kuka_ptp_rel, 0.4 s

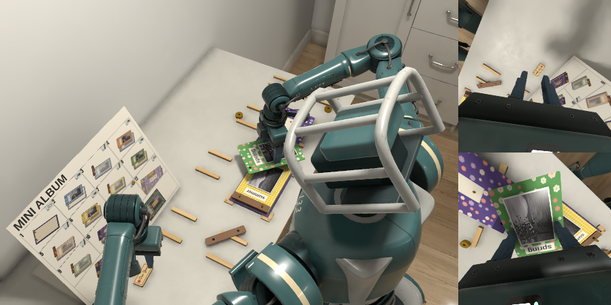R joints 106 47 -114 116 -84 75 1, 402 -190 70, -2 0 -100, -90 44 2, 75. L joints 117 81 -100 126 -76 101 0, 328 332 183, -1 0 -100, 73 68 -1, 30. Torso joints 328. Base. Camera -154 524 1149, 46 -44 -77, -70 -71 0

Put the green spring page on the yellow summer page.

R: PTP_REL {A1 -1.91, A2 -5.38, A3 1.26, A4 4.50, A5 -3.26, A6 -1.24, A7 -21.99}
R: GRIP(64.8)
L: PTP_REL {A1 -0.12, A2 0.07, A3 -0.10, A4 0.09, A5 -0.16, A6 -0.17, A7 -0.01}
SET_torso({t1 1.2})
